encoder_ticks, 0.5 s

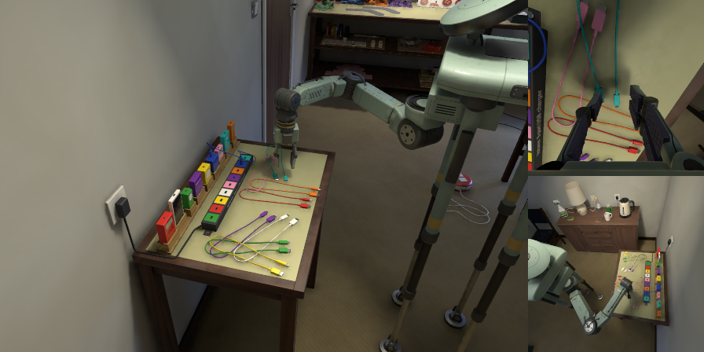R joints 39 94 -80 112 99 -96 -45, 653 144 61, -1 4 -100, -87 -49 -1, 44. Torso joints 603. Base. Camera 200 1275 872, 35 -73 -58, -90 -43 0
2493,3121,1138,3326,3177,961,1539,44,603,0,0,2048

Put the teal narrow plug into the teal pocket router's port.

2487,3085,1086,3350,3128,998,1552,21,605,0,0,2048
